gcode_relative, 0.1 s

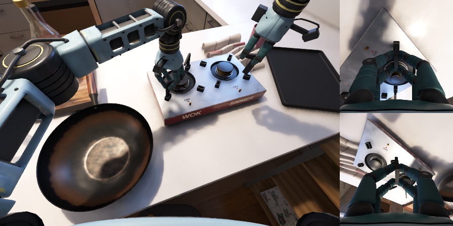R 527 -238 243, 16 10 -98, -82 56 -8, 1, tips 19 -7 130, 19 10 130, -19 10 130, -19 -7 130. L 539 -1 124, -2 -1 -100, 44 90 -2, 1, tips 19 8 131, 19 -8 131, -19 -9 131, -19 8 131. Base. Head 0 55. Camera 127 -2 524, 57 0 -82, 0 -100 0

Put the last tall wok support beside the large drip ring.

T1 G91 G1 X0.0 Y0.0 Z0.0 A0.0 B0.0 C0.0 S0.0
T2 G91 G1 X0.0 Y0.2 Z-0.4 A0.0 B0.0 C0.0 S0.1
